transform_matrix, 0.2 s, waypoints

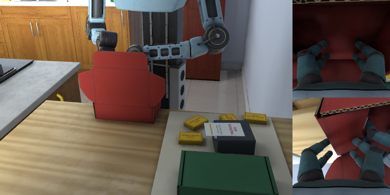R 390 -42 77, 48 13 -87, -13 99 8, 50, tips 18 -32 131, 19 34 131, -19 31 131, -19 -31 131. L 369 83 21, 20 4 -98, -20 98 0, 64, tips 18 40 131, 19 -41 131, -19 -40 131, -19 39 131. Base. Camera 1336 633 616, -80 -41 -44, -44 90 -3
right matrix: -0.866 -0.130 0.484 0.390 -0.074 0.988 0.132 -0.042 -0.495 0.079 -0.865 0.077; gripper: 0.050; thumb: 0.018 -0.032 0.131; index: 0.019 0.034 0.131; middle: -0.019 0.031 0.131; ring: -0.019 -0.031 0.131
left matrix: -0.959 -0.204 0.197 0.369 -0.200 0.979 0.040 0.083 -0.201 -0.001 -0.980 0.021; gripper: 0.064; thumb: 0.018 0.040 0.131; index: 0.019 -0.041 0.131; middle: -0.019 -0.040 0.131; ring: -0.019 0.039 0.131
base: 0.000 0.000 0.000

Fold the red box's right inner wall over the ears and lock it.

right matrix: -0.858 -0.156 0.490 0.390 -0.108 0.986 0.126 -0.042 -0.503 0.056 -0.863 0.072; gripper: 0.039; thumb: 0.018 -0.027 0.131; index: 0.019 0.030 0.131; middle: -0.019 0.026 0.131; ring: -0.019 -0.026 0.131
left matrix: -0.957 -0.202 0.206 0.368 -0.198 0.979 0.040 0.084 -0.209 -0.002 -0.978 0.013; gripper: 0.096; thumb: 0.018 0.061 0.131; index: 0.019 -0.064 0.130; middle: -0.019 -0.058 0.131; ring: -0.019 0.057 0.131
